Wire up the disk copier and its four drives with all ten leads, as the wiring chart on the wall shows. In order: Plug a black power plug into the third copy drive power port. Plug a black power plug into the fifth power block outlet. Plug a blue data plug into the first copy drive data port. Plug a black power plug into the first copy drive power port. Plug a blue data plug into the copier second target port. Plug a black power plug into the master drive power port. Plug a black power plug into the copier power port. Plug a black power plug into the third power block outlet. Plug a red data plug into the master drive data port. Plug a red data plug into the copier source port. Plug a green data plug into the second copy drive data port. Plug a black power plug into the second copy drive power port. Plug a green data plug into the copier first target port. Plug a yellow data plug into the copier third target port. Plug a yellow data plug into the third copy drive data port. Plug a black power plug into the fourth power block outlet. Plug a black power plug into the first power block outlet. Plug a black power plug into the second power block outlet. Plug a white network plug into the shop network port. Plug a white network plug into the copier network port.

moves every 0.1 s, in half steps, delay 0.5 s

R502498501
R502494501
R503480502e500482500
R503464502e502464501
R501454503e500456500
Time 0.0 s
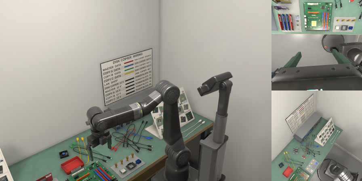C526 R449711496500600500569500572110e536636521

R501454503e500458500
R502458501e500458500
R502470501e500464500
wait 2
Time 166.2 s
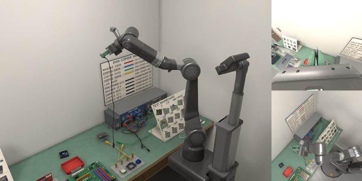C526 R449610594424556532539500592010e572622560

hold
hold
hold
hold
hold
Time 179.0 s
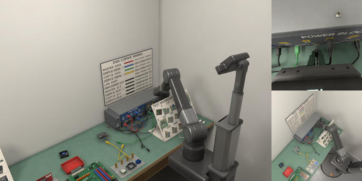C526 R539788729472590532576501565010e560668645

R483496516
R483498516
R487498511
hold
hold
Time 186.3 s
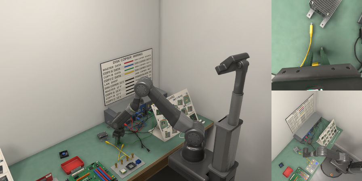C526 R456791619484598507539500592026e509658585

R510508516
R509512514
R506512510
R504508506
R504502505
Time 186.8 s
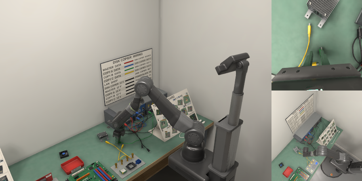C526 R457791623484598507539500592026e510658586

hold
R504498502
R508482502501498503500
R513462502504498509500
R521454504506500519500
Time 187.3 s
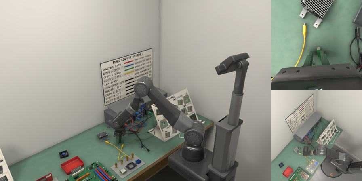C526 R458793624484598507539500592025e509659588

R525462504509500522500
R519476503507500517500
R509488500504500509500
R504494500
R503496499501500503500
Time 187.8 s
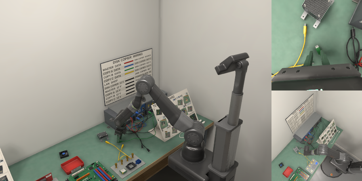C526 R461786625475596510538500592026e514653587

hold
hold
hold
R499506502500486500500
R495512504500472500500
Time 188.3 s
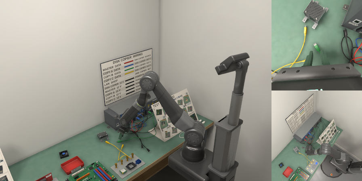C526 R462784626468594513538500592026e518650586

R493516505499466502500
R493516505499464502500
R493518505499464502500
R495520504499464502500
R495526504500470500500
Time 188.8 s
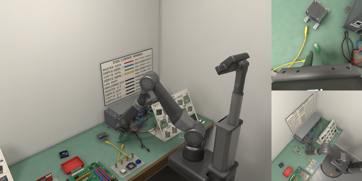C526 R461786626467594509525500597026e517651588

R496532503502478501500
R500524500500488500500
R503510499
R503500499
hold
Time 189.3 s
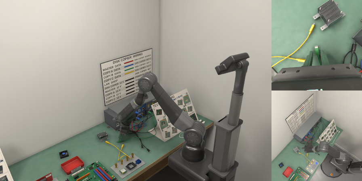C526 R459791628465594498496500600026e515656595

R502498501499500502474
hold
hold
hold
hold
hold
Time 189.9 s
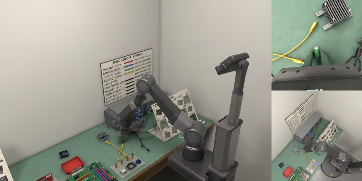C526 R459795628465594496491501600026e513659597

hold
hold
R505464503
R510426507
R517404515
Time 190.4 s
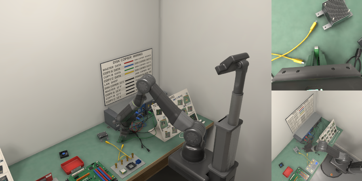C526 R459795628464593496491501600015e513659597

R524404528500504500500
R536418548501518498500
R547438567501532498500
R554466579500542500500
R557486586500548500500
R557496586503552499500
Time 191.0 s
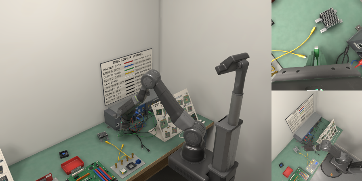C526 R462776631464593497492501600015e524647594

R557496586503552499500
R558496584503552499500
R560498585501552498500
R559500587501552498500
R552504583500548500500
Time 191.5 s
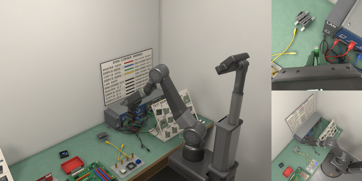C526 R477768653467594511532501595015e534642599

R519518568502532501500
R485528551503514499500
R478522529
R488508514
R498498504
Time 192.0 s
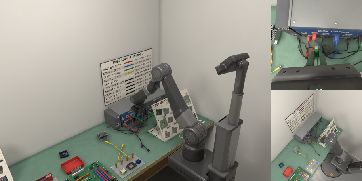C526 R492768676476594525572500569015e538645607

R500498500
hold
hold
hold
hold
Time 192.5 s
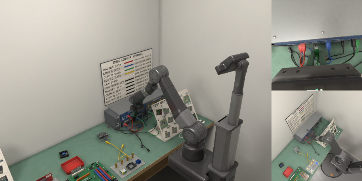C526 R489772684478594527577499564015e534650613

hold
R501498498
R499498497
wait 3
R495498504
R490498511500498500500
R490498511
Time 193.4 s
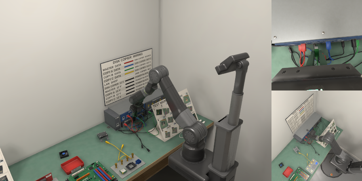C526 R489772684478594527576499565015e534650613

R490498511
R489496512
R488500514
R485500517
R485500517
R487500511
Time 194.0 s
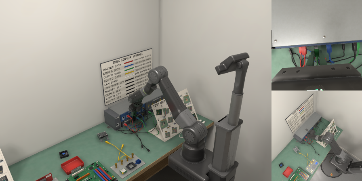C526 R486772687478594527576499565015e533652614

R487500511
hold
hold
R496500503
R503500495
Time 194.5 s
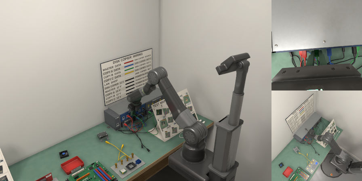C526 R485772688479594525576499565015e532654615

R504500493
hold
hold
R502500496500500500510
R501500498
hold
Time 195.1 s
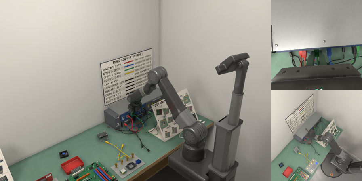C526 R485772688478594527576499565015e533653615

hold
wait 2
R500498500
hold
R501498498
hold
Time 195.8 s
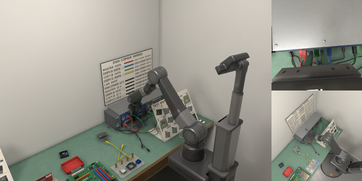C526 R485772688478594527576499565025e532653615

hold
R507472479497498501500
R510450454494498499500
R498458425495496497500
R477486405494492495500
R455502405495490493500
R437508413496490495500
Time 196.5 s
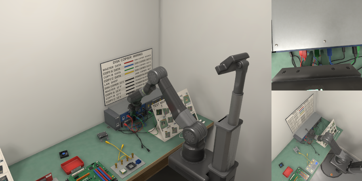C526 R485770687477594526576500565025e534651613

R429510419496490495500
R427510420496490495500
R427510420496490495500
R427510420495490497500
R428510420495490497500
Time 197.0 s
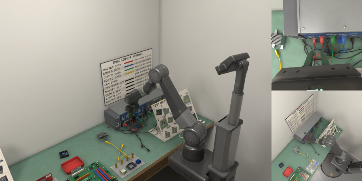C526 R477766664480596520571500570025e531645601

R430512421496490495500
R433522425496490495500
R435534430496490495500
R446548443497492496500
R460554455496494498500
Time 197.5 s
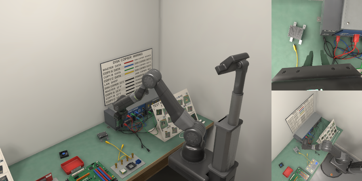C526 R454769640483598514563500577025e520650591

R478538473497496501500
R492516489
R499504497500498500500
hold
hold
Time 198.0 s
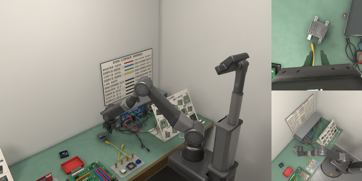C526 R438781624486599510557500582025e507660584

hold
hold
hold
R504498502
hold
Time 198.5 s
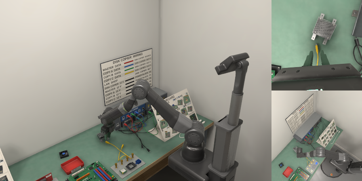C526 R437783624486599510557500583025e505662584

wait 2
R487514491500496500500
R471530483502492501500
R474540484502492501500
R488536492
R499520497
R503508499
hold
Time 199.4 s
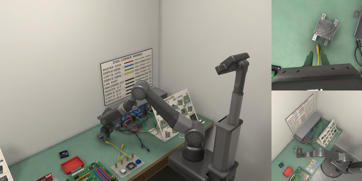C526 R434786622486599510554500584025e502665583

hold
R505500503
R506500505
R508500511
R511500514
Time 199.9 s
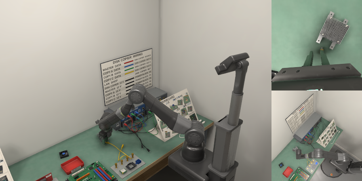C526 R432791621485598510553500585025e499669583

R512504515
R511508514
R510510512
R507510508
R506506505499500502500
R506502505
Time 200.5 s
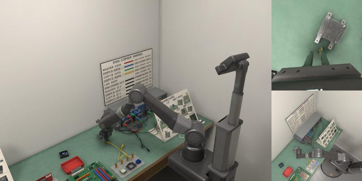C526 R434791623485598510553500585025e500669585

hold
R504498500
R507482499501500503500
R511462501504500509500
R520454501510500516500
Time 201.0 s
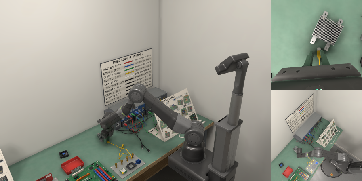C526 R435793626485598509553500585024e500670587

R525462499512500520500
R519474498510500516500
R510486498504500509500
R504494500503500504500
hold
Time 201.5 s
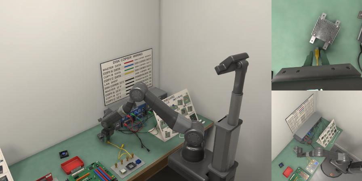C526 R437788626480597512553500585025e505663585

hold
hold
R498510513492504489500
R494522520487508477500
R494534517486508479500
